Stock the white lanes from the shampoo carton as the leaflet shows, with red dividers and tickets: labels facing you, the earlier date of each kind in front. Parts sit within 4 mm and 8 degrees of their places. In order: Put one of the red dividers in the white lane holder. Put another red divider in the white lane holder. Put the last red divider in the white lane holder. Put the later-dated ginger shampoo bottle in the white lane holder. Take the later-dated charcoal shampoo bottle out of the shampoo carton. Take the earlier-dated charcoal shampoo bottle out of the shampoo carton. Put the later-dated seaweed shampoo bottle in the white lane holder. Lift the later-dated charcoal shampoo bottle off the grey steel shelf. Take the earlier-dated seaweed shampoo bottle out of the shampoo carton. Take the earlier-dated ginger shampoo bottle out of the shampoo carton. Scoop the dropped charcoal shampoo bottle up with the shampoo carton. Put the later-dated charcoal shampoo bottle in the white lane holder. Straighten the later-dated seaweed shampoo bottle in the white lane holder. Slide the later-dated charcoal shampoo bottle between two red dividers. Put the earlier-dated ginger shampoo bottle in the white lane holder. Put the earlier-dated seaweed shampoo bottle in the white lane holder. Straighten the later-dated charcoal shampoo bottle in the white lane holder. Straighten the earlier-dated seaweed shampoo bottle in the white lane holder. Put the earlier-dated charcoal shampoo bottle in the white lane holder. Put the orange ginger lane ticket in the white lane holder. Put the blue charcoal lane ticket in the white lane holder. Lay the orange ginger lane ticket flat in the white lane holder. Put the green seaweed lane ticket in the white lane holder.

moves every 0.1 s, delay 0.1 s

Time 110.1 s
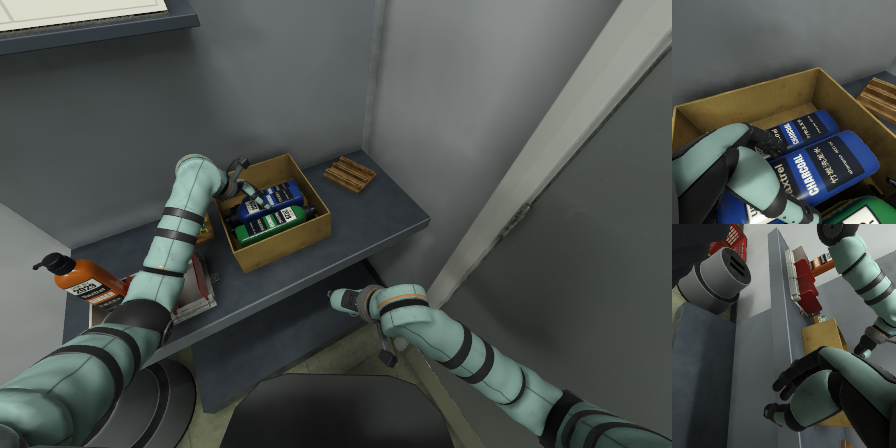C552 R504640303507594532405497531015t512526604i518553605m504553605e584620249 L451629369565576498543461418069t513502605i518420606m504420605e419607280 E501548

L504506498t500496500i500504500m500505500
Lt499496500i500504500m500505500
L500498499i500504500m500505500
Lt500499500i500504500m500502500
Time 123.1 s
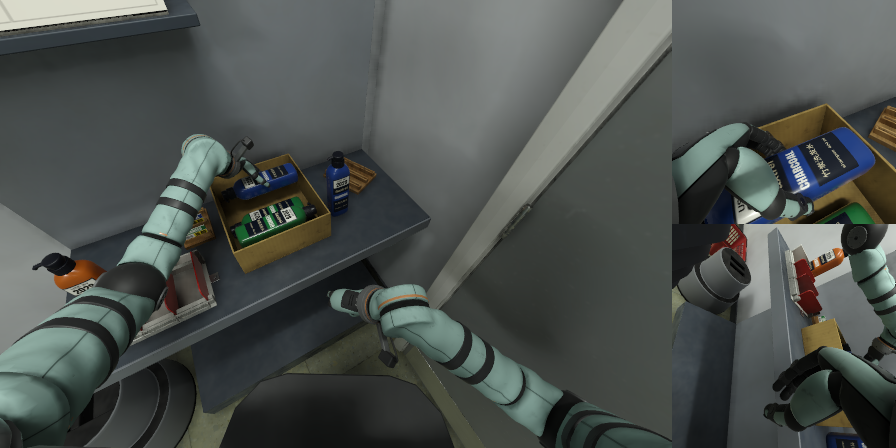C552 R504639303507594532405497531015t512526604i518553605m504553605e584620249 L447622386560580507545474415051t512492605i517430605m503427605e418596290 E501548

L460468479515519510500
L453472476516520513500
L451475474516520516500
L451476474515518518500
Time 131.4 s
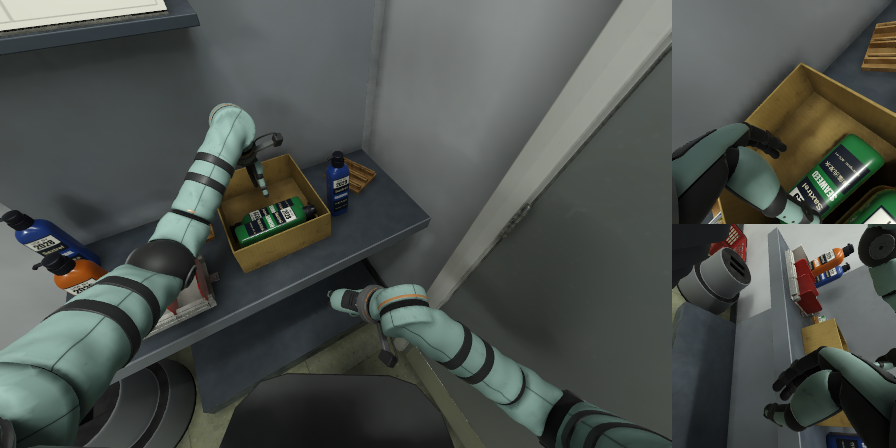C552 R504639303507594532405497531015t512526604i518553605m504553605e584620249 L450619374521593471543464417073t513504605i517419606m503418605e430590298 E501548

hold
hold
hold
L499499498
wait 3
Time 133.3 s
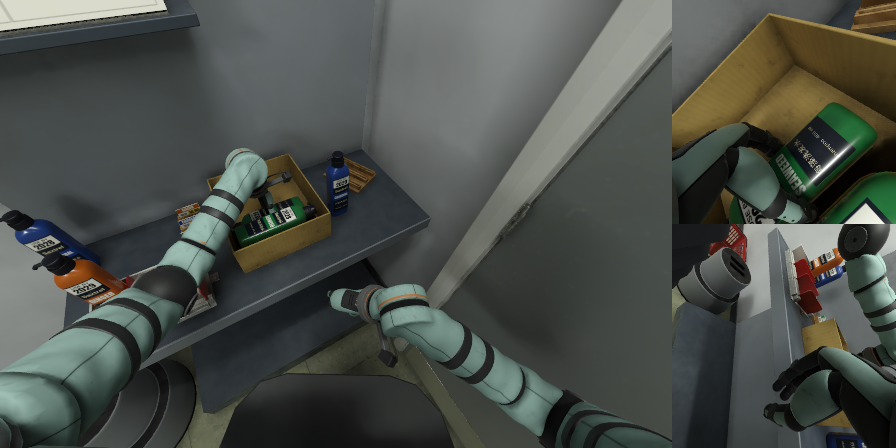C552 R504639303507594532405497531015t512526604i518553605m504553605e584620249 L452641369523593472543465417061t513498605i517423606m503425605e430599291 E501548

Lt500502500i500503500m501500500
Li500503500
Li500503500m500499500
Lt500494500m500502500
Lt501476499i500513500m500508499
Lt502460493i500524497m500514498
L500497499t503457490i500528495m500516497
L500490499t503458489i499529494m500517497
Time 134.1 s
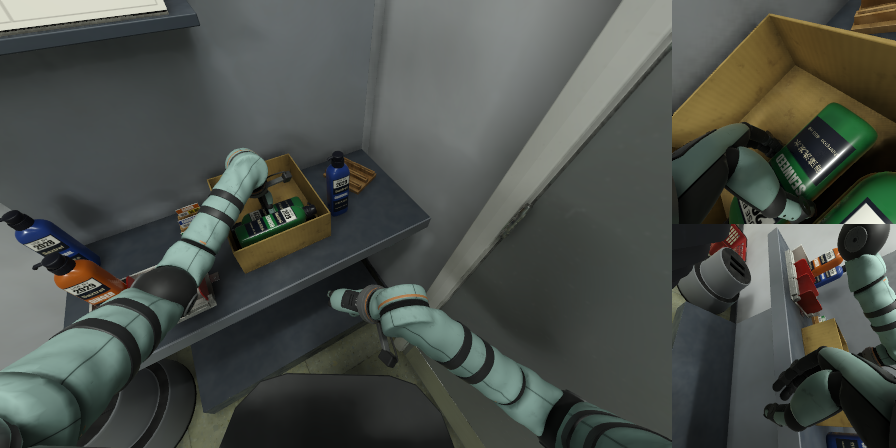C552 R504639303507594532405497531015t512526604i518553605m504553605e584620249 L452641369523593473543465417054t513494605i518428606m504427605e430599291 E501548

L500480499t503459488i499529493m500517496
L500468499
L500458499e500489508
L500456499501501500500
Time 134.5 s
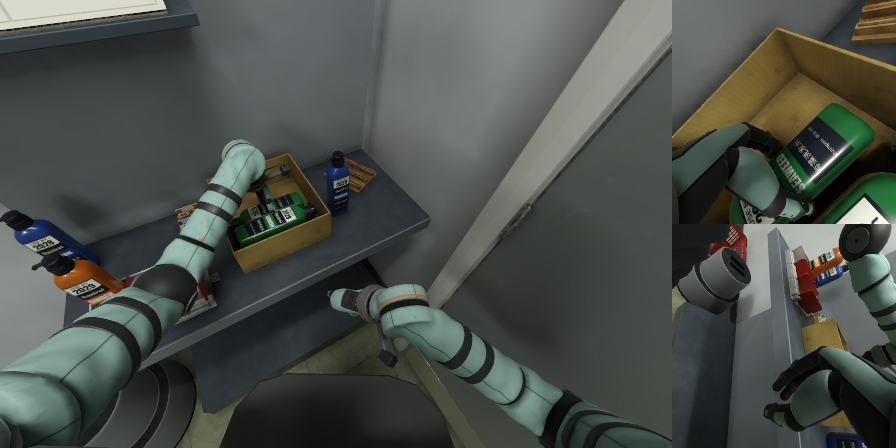C552 R504639303507594532405497531015t512526604i518553605m504553605e584619249 L453634369523593473543465417052t513493605i517429606m503428605e430599291 E501548

L499459498502502501500
L496464495508507503500
L490468490514513505500
L481471485518517508500
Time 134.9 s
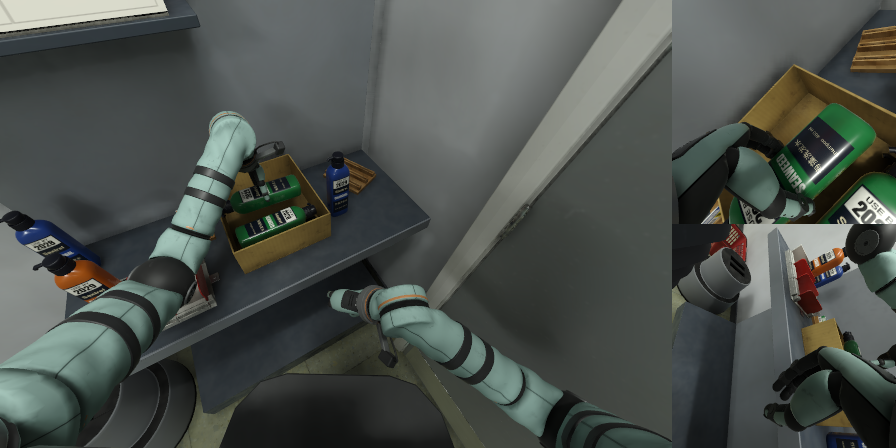C552 R504640303507594532405497531015t512526604i518553605m504553605e584620249 L451618369519595477539471413052t513493605i517429606m503428605e428597293 E501548

L474474481520518510500
L469479479520518513500
L465483478519518515500
L463486478518516518500
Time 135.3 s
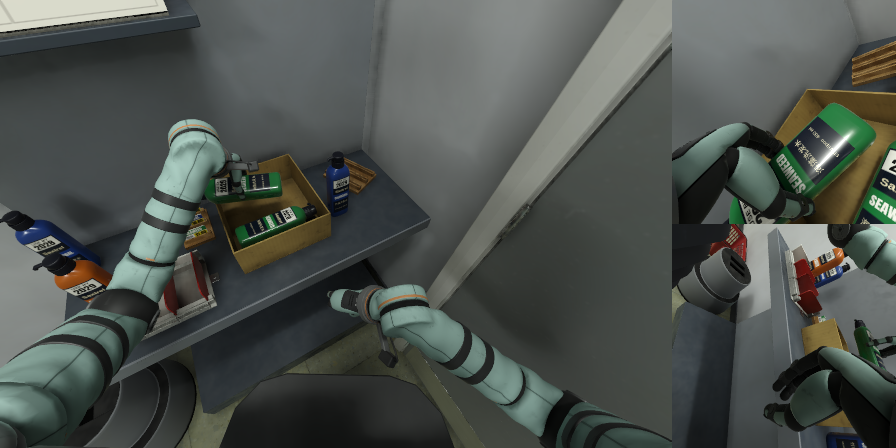C552 R504640303507594532405497531015t512526604i518553605m504553605e584620249 L440607362501600504516504401052t513493605i517429605m503428605e413602282 E501548

L463489478518514520500
L463491477517513521500
L464493475516511522500
L465495473516509524500
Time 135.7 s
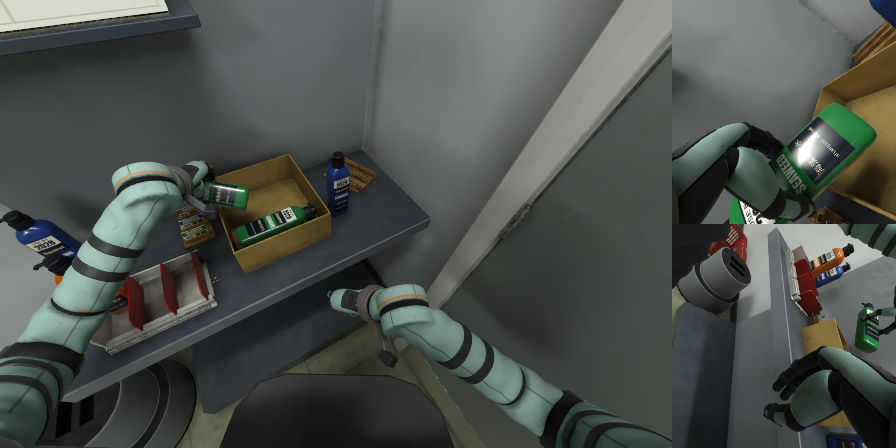C552 R504640303507594532405497531015t512526604i518553605m504553605e584620249 L423603354476591534487531406052t513494605i517429605m503429605e392602262 E501548

L467497472515507526500
L470499470513505527500e477485448
L473501467512504528500e483485448
L477502463510504529500
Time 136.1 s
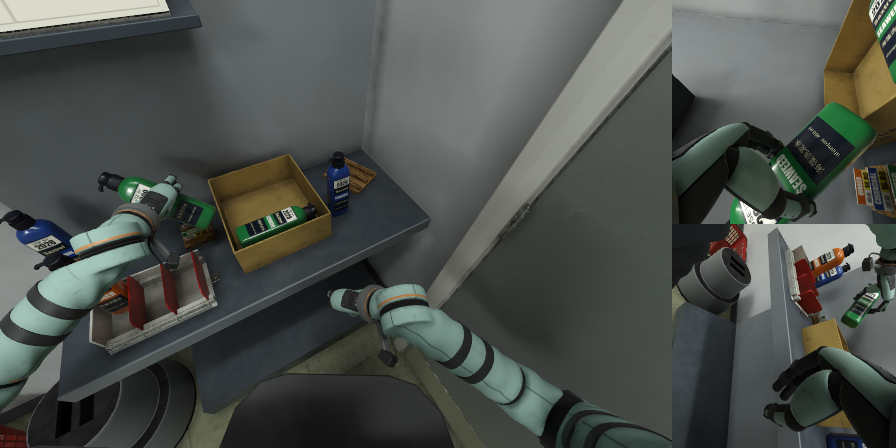C552 R504640303507594532405497531015t512526604i518553605m504553605e584620249 L407602343451566556462542417052t514494605i517430605m503429605e379596239 E501548

L482503460508503529500
L487505455505502530500
L492507452503501531500t501457488i500527494m501515497e503487451
L498508453500500528500
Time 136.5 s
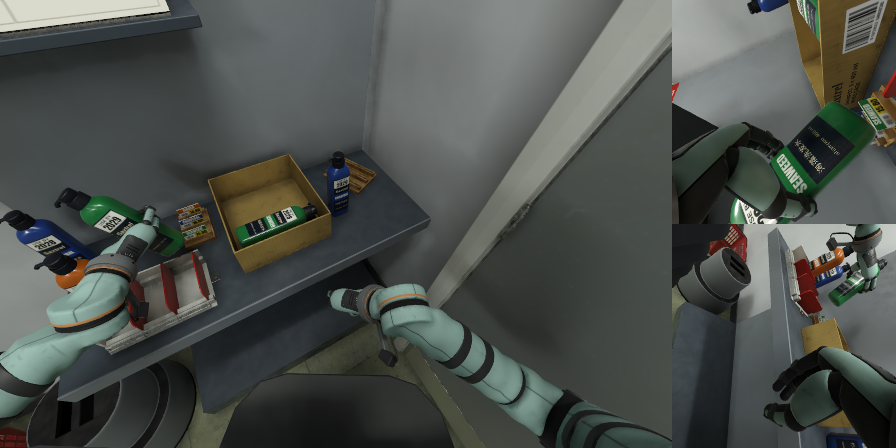C552 R504640303507594532405497531015t512526604i518553605m504553605e585619249 L398603325432532566441529425052t515494605i517430605m503429605e377590215 E501548

L502508457497499523500
L502507470496498517500
L501505484496498511500
L501502494497498506500
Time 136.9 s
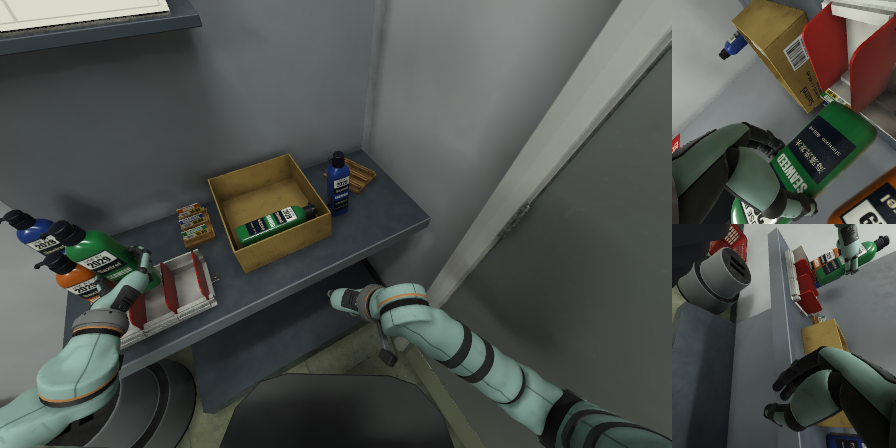C552 R504640303507594532405497531015t512526604i518553605m504553605e584620250 L397607308425509566434504425052t515494605i519430605m504429605e379584201 E501548

hold
hold
Lt500458488
hold
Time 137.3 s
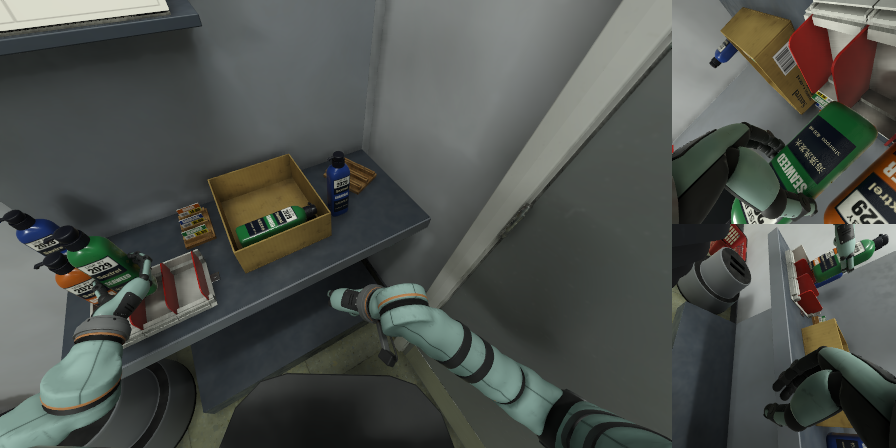C552 R504640303508594532405497531015t512526604i518553605m504553605e584620250 L397608306424507564436499424052t515494605i519430605m504429605e379584200 E501548

hold
hold
L502497500
hold
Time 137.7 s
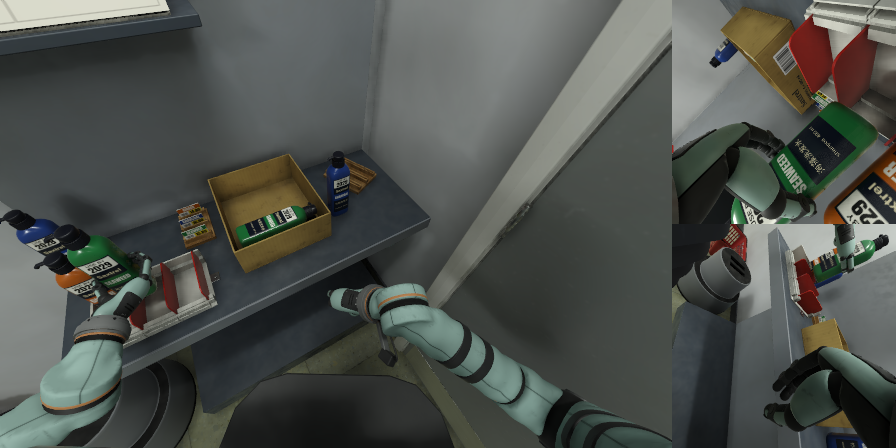C552 R504640303508594532405497531015t512526604i518553605m504553605e584620250 L397608307424507564436499423052t514494605i519430605m505429605e379584200 E501548

L502497499
hold
hold
L497502506501499500500
L493508514
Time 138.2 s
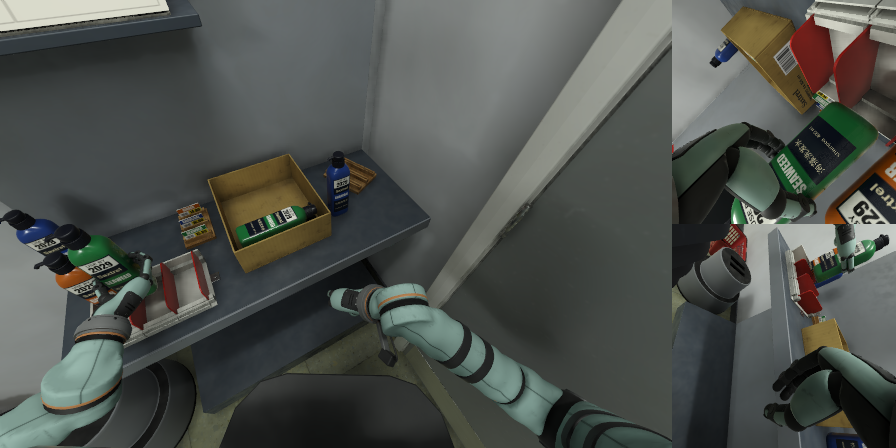C552 R504640303508594532405497531015t512526604i518553605m504553605e584620250 L397608307423507564436499423052t514494605i519430605m505429605e379585200 E501548

L493515514
L494520511e503511510
L497520507e504510508
L499518503e505509504
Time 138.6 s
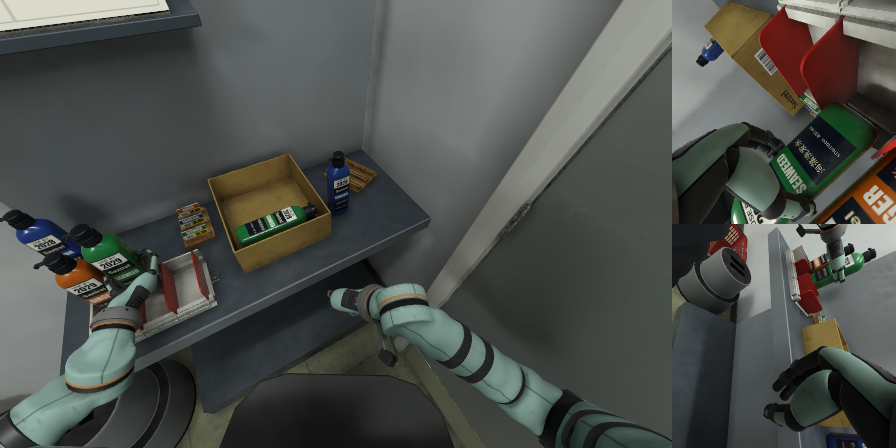C552 R504640303508594532405497531015t512526604i518553605m504553605e584619250 L394616313423506563436500423052t513494605i519430605m505429605e380590204 E501548

L500513500e504507502
L501510499e504506501
L501509499e504505501
L501508499e503504501
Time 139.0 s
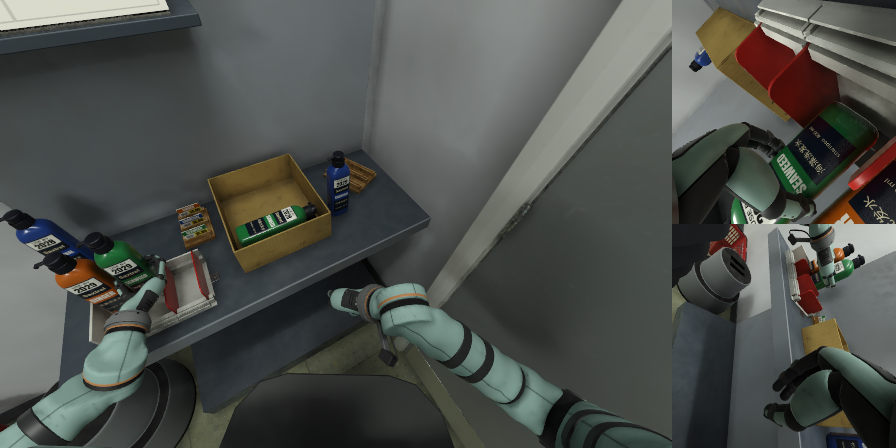C552 R504640303508594532405497531015t512526604i518553605m504553605e584620250 L393623314423506563436500423052t513494605i519430605m505429605e382593206 E501548

Le501502501
hold
L501497499
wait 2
L501495499
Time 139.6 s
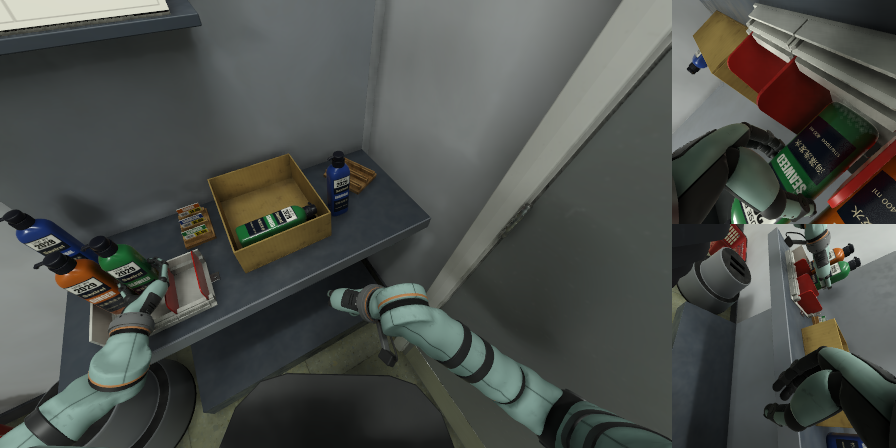C552 R504640303508594532405497531015t512526604i518553605m504553605e584620250 L393625314423507563436500423052t513494605i519430605m505429605e383594206 E501548

L501493499
L500495500501499500500
L500497500501498500500
L500498499
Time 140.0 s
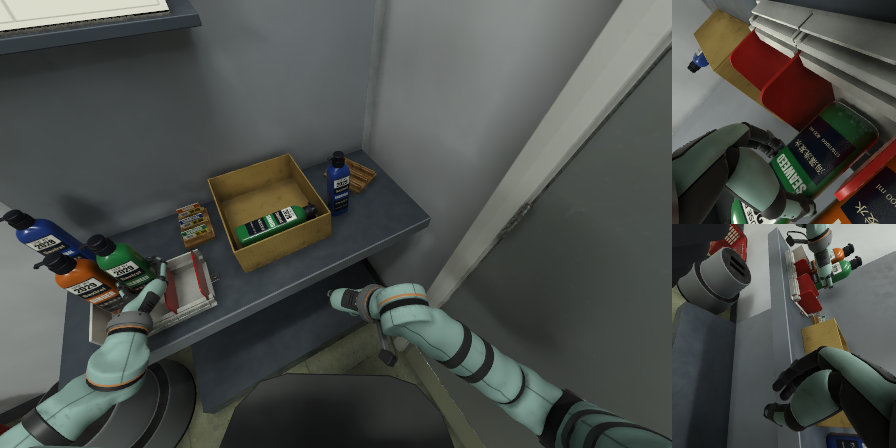C552 R504640303508594532405497531015t512526604i518553605m504553605e584620250 L393624314423507563437500422052t513494605i519430605m505429605e383594206 E501548

L501498499
L501499499
L501500499t502458488i498527494
hold
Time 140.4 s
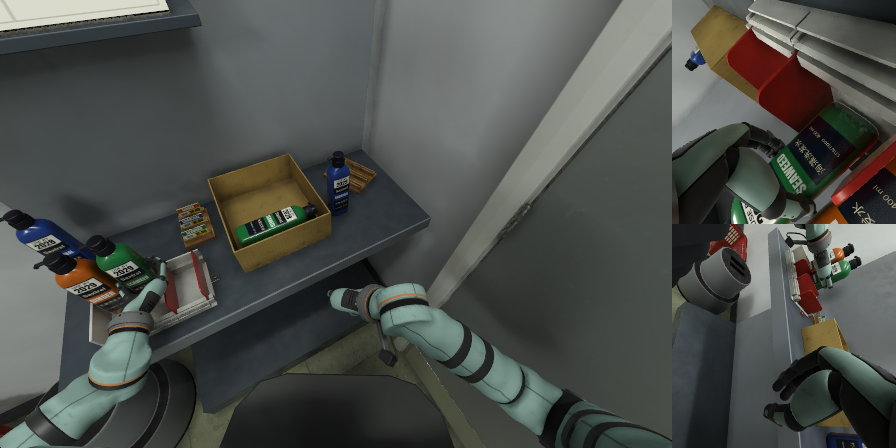C552 R504640303508594532405497531015t512526604i518553605m504553605e584620250 L393625314422506562438500422052t513494605i519430605m505429605e383595206 E501548

hold
L502497499
hold
L501498499t501467493i499521497m500511498
Lt500488500i500507500m500504500
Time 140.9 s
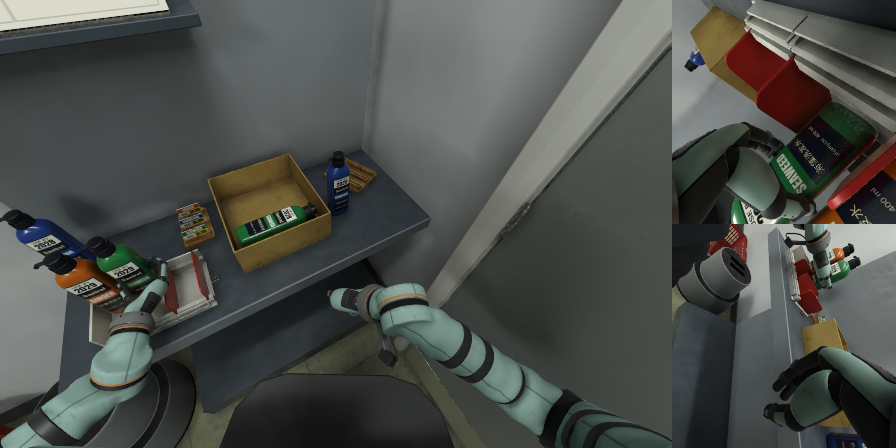C552 R504640303508594532405497531015t512526604i518553605m504553605e584620250 L393625314422506562438500422052t514494605i518429605m504429605e384595206 E501548

Lt500501500i500499500m500499500
Lt500501500
Lt499493500i499502500m499502500
Lt500475497i499515499m499509499
Lt501460490i499525496m499515497
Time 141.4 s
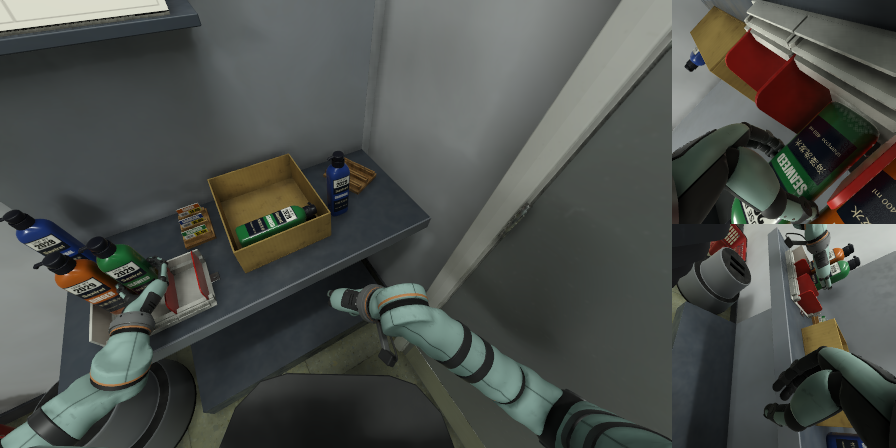C552 R504640303507594532405497531015t512526604i518553605m504553605e584620250 L393625314422506562438500422057t514497605i518427605m504427606e384595206 E501548

Lt502464493i499523497m500513498
Lt500489500i500507500m500504500
Lt500504500i500499500m501499500
Lt500504500i500498500m500498500
Lt500503500i500498500m500498500
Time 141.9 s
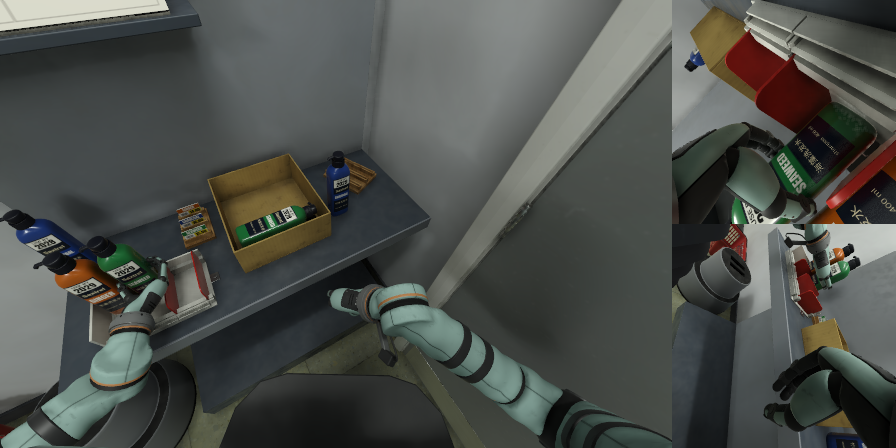C552 R504640303507594532405497531015t512526604i518553605m504553605e584620250 L393625314422506562438500422055t514495605i518427606m504427606e384595206 E501548

hold
L501498499
L503497497t500501500
L506497495
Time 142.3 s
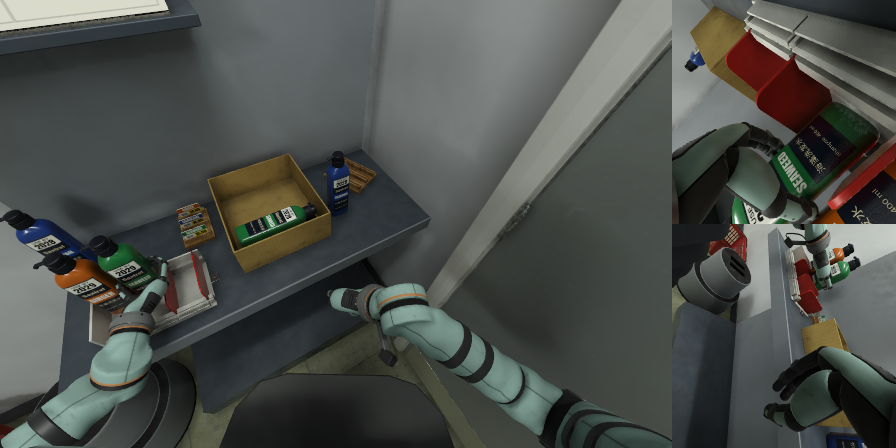C552 R504640303507594532405497531015t512526604i518553605m504553605e584620250 L393625314422506562438500422060t514497605i518425606m504424606e384595206 E501548

L511495490i500499500m500499500
L518493488t499502500i500497500m500497500
L526492498499498496500
L532492512498496491500t499503500i500496500m500496500e515524516
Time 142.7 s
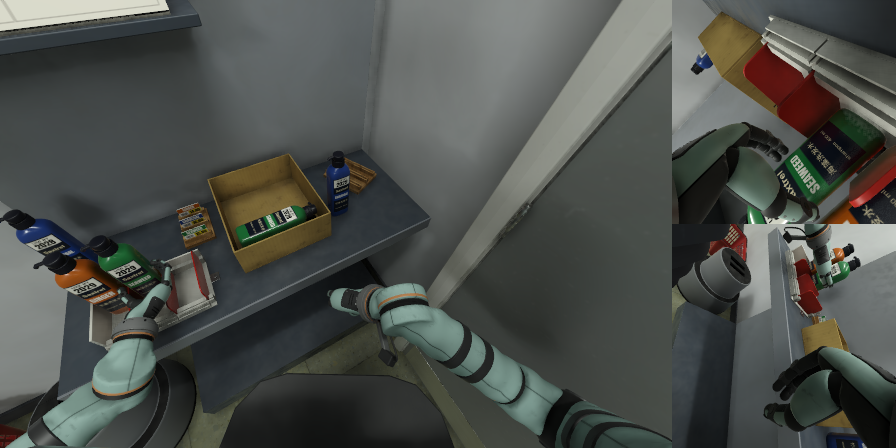C552 R504640303508594532405497531015t512526604i518553605m504553605e584620250 L397624310422506562438500422062t514498605i518424606m504424606e385596203 E501548

L534492527497495489500t499504500i500495500m500496500e519532532
L535491537496495489500e526537544
L537488540495495490500e531536551
L537484539494496493500
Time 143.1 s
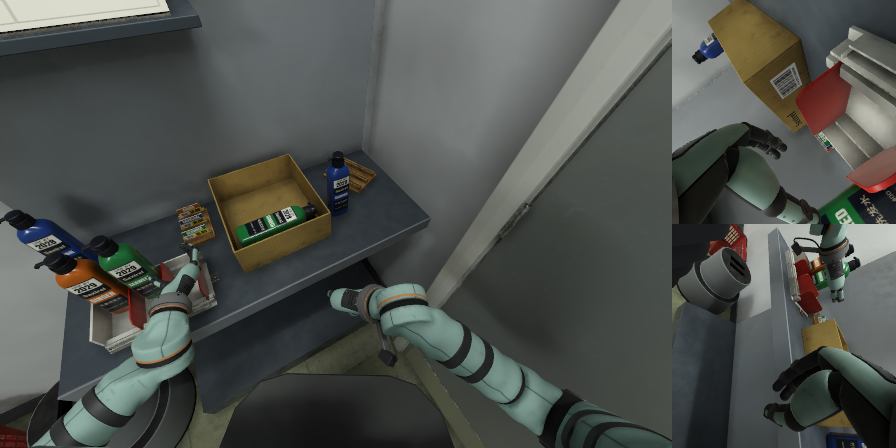C552 R504640303508594532405497531015t512526604i518553605m504553605e584620250 L412621321419521555444506417071t513503605i518418606m504419606e394610216 E501548

L536482538494497497500
L533483535496498499500
L525487527498499499500
L517491518499499499500
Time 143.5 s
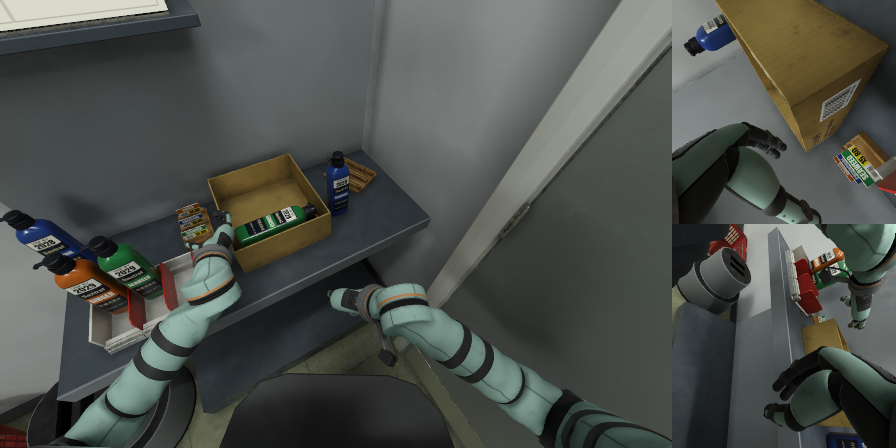C552 R504640303507594532405497531015t512526604i518553605m504553605e584620250 L427615337418530549450502414072t512503605i518418606m504419606e411620239 E501548

L508495508
hold
hold
hold
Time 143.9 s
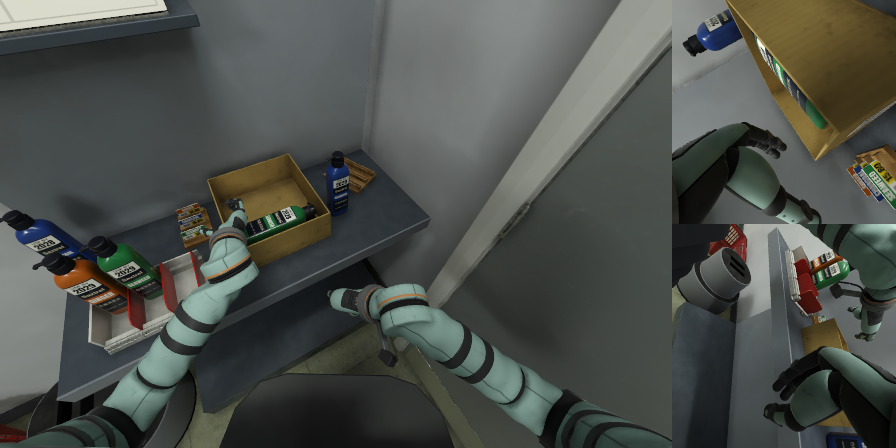C552 R504640303507594532405497531015t512526604i518553605m504553605e584620249 L431613342418532547451502413072t512503605i518418606m504419606e416621246 E501548

hold
L499499499
L499500499
hold
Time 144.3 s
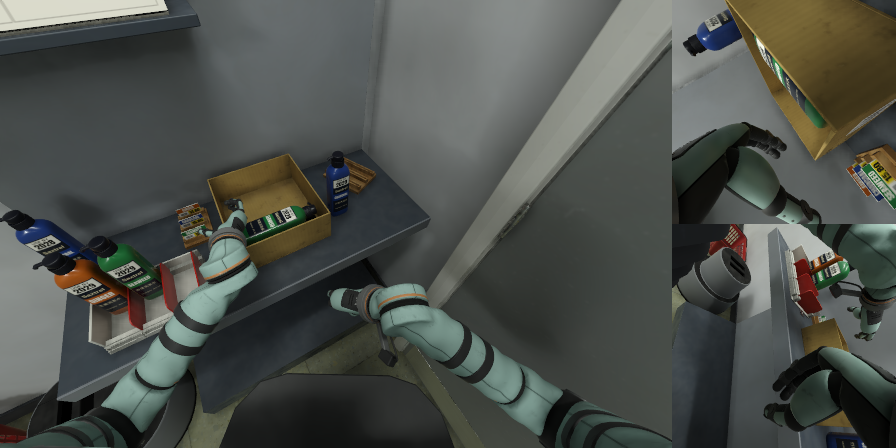C552 R504640303507594532405497531015t512526604i518553605m504553605e584620249 L431613342418532548450502413072t512503605i518418606m504419606e416621246 E501548

hold
hold
B500500495
B499500482
B498500465
